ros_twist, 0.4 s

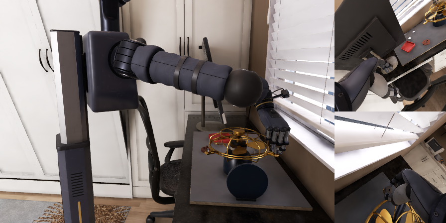R 527 -407 143, 0 0 -100, -20 -98 0, 9, tips 15 30 124, 15 63 125, 7 45 63, -10 43 56, -22 42 51. L 410 322 326, 0 0 -100, -87 49 0, 56, tips 15 -11 125, 24 -82 125, 6 -82 125, -10 -40 66, -22 -39 59. Base. Camera -117 -932 454, 41 89 -23, 91 -42 -2

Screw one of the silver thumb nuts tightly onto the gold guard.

right_twist: {linear: {x: 0.000, y: -0.001, z: 0.000}, angular: {x: 0.00, y: 0.00, z: -0.02}}
right_gripper: {position: 0.000}
right_thumb: {thumb_x: -0.012, thumb_y: -0.038, thumb_z: 0.014}
right_index: {index_x: -0.004, index_y: 0.031, index_z: 0.011}
right_middle: {middle_x: 0.000, middle_y: 0.000, middle_z: 0.000}
right_ring: {ring_x: 0.000, ring_y: 0.000, ring_z: 0.000}
right_little: {little_x: 0.000, little_y: 0.000, little_z: 0.000}
left_twist: {linear: {x: 0.000, y: 0.000, z: 0.000}, angular: {x: 0.00, y: 0.00, z: 0.00}}
left_gripper: {position: 0.056}
left_thumb: {thumb_x: 0.000, thumb_y: 0.000, thumb_z: 0.000}
left_index: {index_x: 0.000, index_y: 0.000, index_z: 0.000}
left_middle: {middle_x: 0.000, middle_y: 0.000, middle_z: 0.000}
left_ring: {ring_x: 0.000, ring_y: 0.000, ring_z: 0.000}
left_little: {little_x: 0.000, little_y: 0.000, little_z: 0.000}
cmd_vel: {linear: {x: 0.000, y: 0.000}, angular: {z: 0.000}}
